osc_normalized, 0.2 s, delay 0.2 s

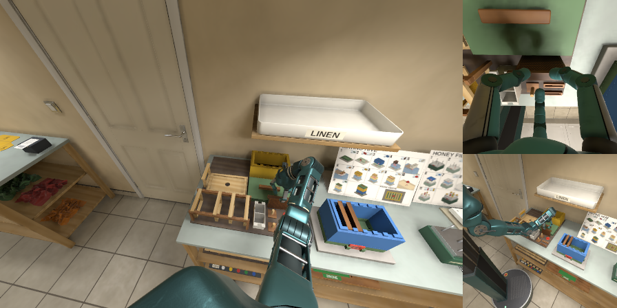R 530 283 978, -4 -4 -100, 28 -96 2, 36, tips 0 -27 153, 23 13 153, -23 13 152. Base. Head 55 42. Camera 78 68 1641, 43 61 -67, 82 -57 0

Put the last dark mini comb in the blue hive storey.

[0.015, -0.010, -0.051, -0.009, -0.011, -0.013, 0.50, 0.000, 0.000, 0.000, 0.000, 0.000, 0.000, 0.000, 0.000, 0.000, 0.000, 0.000, 0.000, 0.000, 0.000]
